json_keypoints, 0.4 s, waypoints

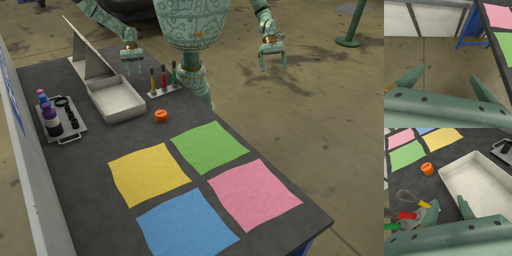R 204 -353 127, 72 -2 -70, -3 -100 0, 44. L 381 328 158, 64 0 -77, 0 -100 0, 110. Base. Camera 1547 -421 885, -73 20 -65, 26 96 0
{"right": {"points": [117.6, -350.0, 210.2, 204.6, -320.6, 126.6, 202.5, -384.9, 126.5]}, "left": {"points": [304.4, 328.1, 250.2, 381.6, 263.2, 158.2, 381.4, 393.2, 158.3]}, "base": [0.0, 0.0, 0.000]}

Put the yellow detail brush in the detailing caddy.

{"right": {"points": [96.0, -320.1, 194.7, 171.0, -267.0, 111.1, 187.6, -329.2, 111.3]}, "left": {"points": [304.5, 328.0, 250.1, 381.7, 263.1, 158.2, 381.5, 393.1, 158.2]}}
